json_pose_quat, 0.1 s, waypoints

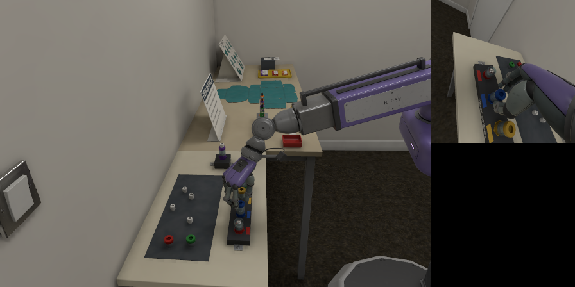R 612 265 65, 0 -2 -100, 56 83 -1, 33, tips 15 24 122, 24 71 123, 6 71 123, -9 31 78, -18 32 70. Base. Camera 423 1030 671, 28 -84 -46, -96 -29 -6
{"arm": {"position": [0.612, 0.265, 0.065], "rotation": [0.003, 0.293, 0.956, -0.008], "gripper": 0.033, "thumb": [0.015, 0.024, 0.122], "index": [0.024, 0.071, 0.123], "middle": [0.006, 0.071, 0.123], "ring": [-0.009, 0.031, 0.078], "little": [-0.018, 0.032, 0.070]}, "base": [0.000, 0.000, 0.000]}

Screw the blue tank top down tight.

{"arm": {"position": [0.613, 0.266, 0.066], "rotation": [-0.001, 0.140, 0.990, -0.001], "index": [0.023, 0.072, 0.123], "little": [-0.018, 0.033, 0.070]}}
